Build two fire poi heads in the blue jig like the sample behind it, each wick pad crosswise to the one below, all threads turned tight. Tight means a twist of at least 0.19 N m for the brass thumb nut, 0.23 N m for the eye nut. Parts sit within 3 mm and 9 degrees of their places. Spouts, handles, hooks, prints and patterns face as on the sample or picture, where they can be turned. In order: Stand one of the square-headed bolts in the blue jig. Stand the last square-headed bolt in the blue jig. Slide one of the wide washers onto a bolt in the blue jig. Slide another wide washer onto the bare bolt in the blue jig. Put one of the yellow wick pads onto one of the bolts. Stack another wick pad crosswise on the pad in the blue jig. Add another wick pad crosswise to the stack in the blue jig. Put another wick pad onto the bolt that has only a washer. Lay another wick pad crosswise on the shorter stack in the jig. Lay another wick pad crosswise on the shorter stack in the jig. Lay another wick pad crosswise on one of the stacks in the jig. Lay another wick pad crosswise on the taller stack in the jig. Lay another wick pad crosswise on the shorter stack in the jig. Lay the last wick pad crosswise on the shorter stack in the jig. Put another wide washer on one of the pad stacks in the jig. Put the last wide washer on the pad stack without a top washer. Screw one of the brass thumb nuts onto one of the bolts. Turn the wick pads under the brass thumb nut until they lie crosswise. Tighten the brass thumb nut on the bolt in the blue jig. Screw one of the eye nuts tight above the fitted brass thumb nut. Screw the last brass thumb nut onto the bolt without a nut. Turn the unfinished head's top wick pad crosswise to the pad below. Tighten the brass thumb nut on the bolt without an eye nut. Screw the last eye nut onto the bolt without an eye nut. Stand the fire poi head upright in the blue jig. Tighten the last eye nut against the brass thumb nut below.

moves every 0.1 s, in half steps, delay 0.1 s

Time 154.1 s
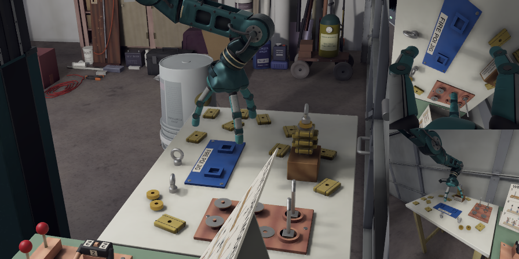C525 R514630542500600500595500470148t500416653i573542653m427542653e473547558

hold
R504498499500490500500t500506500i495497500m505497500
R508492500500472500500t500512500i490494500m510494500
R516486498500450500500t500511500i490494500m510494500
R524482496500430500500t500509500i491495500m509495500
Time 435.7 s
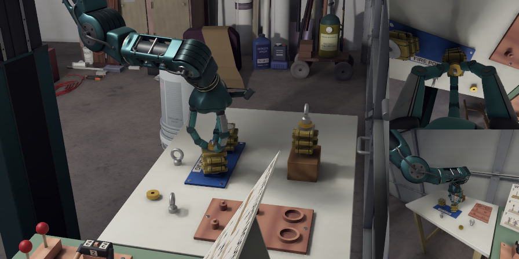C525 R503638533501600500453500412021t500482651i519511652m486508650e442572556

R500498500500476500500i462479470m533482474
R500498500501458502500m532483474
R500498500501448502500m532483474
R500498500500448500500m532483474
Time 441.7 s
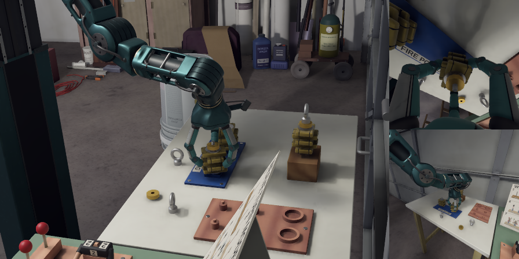C525 R503648533500600500486500401052t500468652i533519652m471517652e448577553

hold
R500500500500492500500
R500500500500482500500
R502500499500472500500
R502500499500468500500
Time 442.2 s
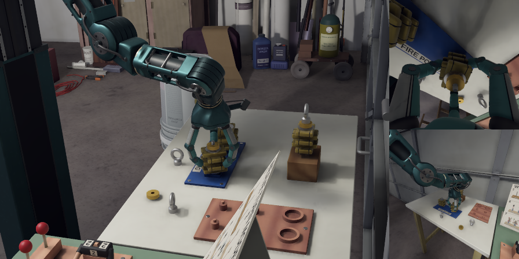C525 R503648533500600500492500400052t500468652i533519652m471517652e449577553

R502500499502464499500
R503500501502460499500i473486489
R504500503500456500500i472485488m524486488
R504500504500454500500t500522491i472485488
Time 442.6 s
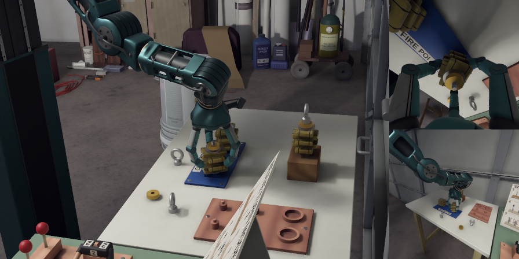C525 R502648532500600500512500401052t500467652i533519652m473516652e452573551

R505500506500456500500i472485488
R504500509502460499500i473486489m523487489
R505500511502468499500
hold
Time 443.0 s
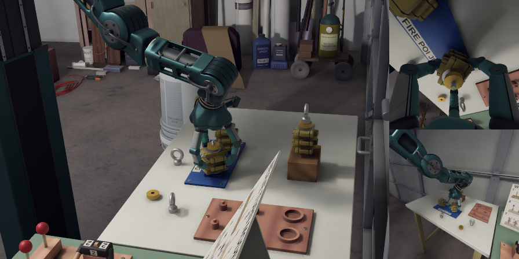C525 R503648532500600500532500405052t500465652i533519652m473515651e456569550

hold
R503500510502484499500
R503500510502474499500
R503500510502464499500
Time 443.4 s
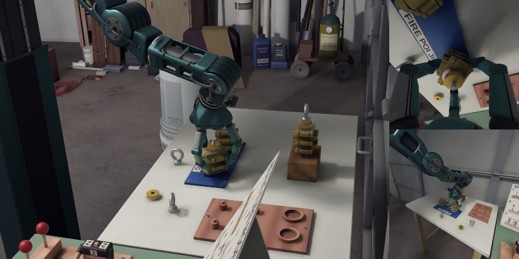C525 R503648532500600500539500408053t500465652i533519652m473516651e458568550

R503500510502456499500
R503500510502450499500
R501502511502452499500
R501502511503452501500
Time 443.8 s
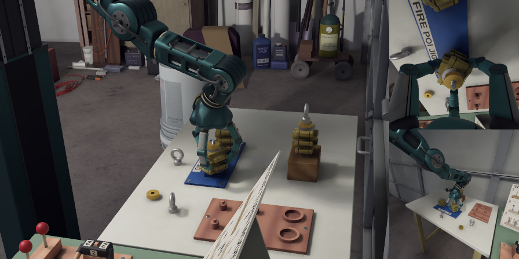C525 R503648532500600499563499422053t500465652i532519652m473515651e463563550

R500500509503452501500
R500500509503452501500i474484489m521486490
R498502510503454501500i474484489m521486490
R497502508503456501500i474484489m521486490
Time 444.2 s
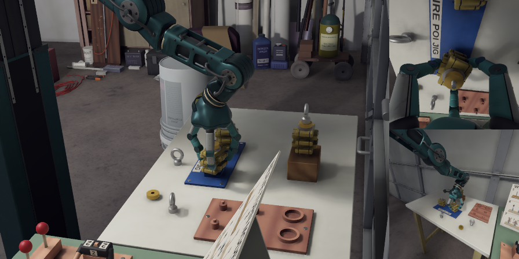C525 R503648532500600500582500442052t500465652i533519652m473515651e467558550

R497500508503456501500i474484489m521486490e500512518
R497502508501456502500i474484489m521486490
R497502508501458502500i474484489m521486490
R495500509501464502500i474483489m521486490
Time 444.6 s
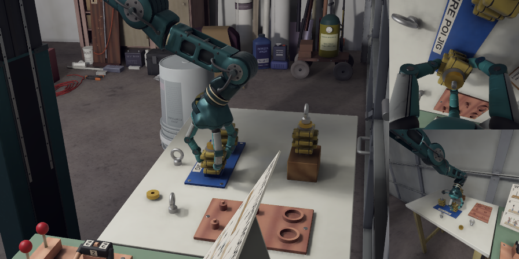C525 R504648532500600500595499469052t500465652i533519652m473515651e468559552

R495502507503472501500i474483488m521486490
R495502507503484501500i474483488m521485490
Ri475486489m522487489
R498500505500498500500
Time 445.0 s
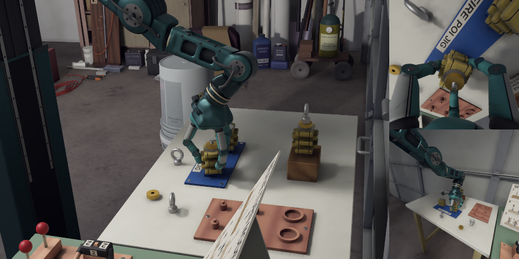C525 R503648532500600500599500488049t500468651i531518652m474515651e466562555

hold
hold
R500498504503510501500
R500498504503520501500
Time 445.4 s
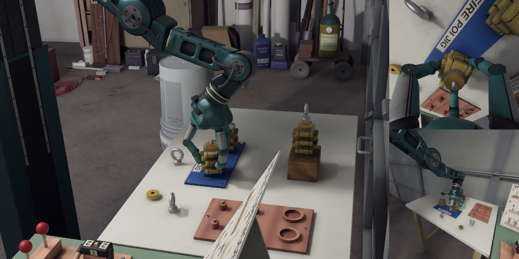C525 R503648532500600500599500489049t500468651i531518652m474515651e466563556

R500500504502528499500
R498500505502534499500
R501500506502534499500e506482486
R501500506500530500500
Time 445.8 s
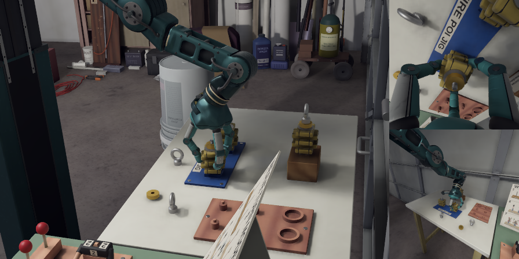C525 R503648532500600500596500471048t500468651i531518652m474515651e467561553

hold
R501500506502510499500
hold
hold
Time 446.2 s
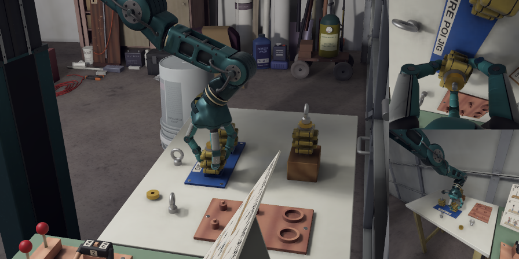C525 R503648532500600499592500460048t500468651i531518652m474515651e467560552

Rt500515495i481489493m517490493
Rt500505498i493496498m506497498
Rt500499500i501500500m499500500
Rt500499500
Rt500499500i501501500m499501500
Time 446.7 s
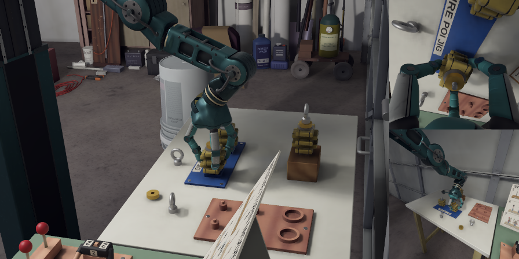C525 R503648532500600499591500459051t500467651i532518652m473516651e467560552

Rt500498500i502501500m499501500
Rt500494500i505503500m494504500
Rt500490501i508505500m489506501
Ri506504500m489507501
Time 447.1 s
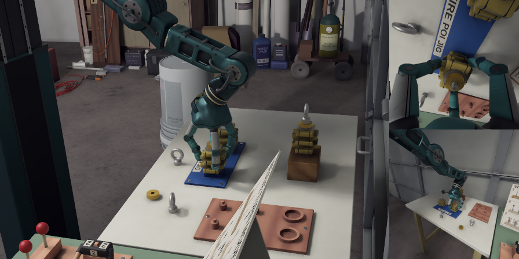C525 R503648533500600500591500459058t500463651i534520652m470518651e467560552

R499500498i502501500m494503501
hold
hold
hold
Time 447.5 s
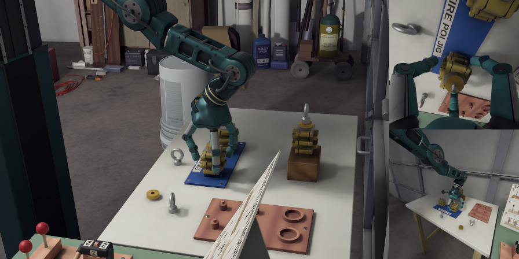C525 R503648533500600500591500458074t500455652i539523652m460523652e467560552

Re509486496
R500490500m501500500e509476496
R500472500e504468498
R500458500e500460500
